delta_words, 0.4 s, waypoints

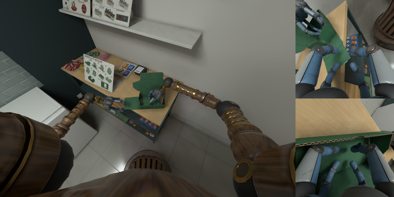R 51 828 546, -40 91 -3, -68 -28 68, 57, tips 0 -37 178, 40 0 179, 0 40 179, -38 -1 178. L -243 822 475, 80 60 4, 5 0 -100, 60, tips 0 40 179, 40 0 179, 0 -40 179, -40 0 179. Base. Head 5 55. Camera 860, 0 82 57, 100 0 0

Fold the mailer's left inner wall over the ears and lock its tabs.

R down 13 near 1 tipleft 1 open 17t500483505i500500500m500500500r488496504 L right 24 down 6 away 1 tipright 8 open 1t500501500i500500500m500500500r500500500 B500500500
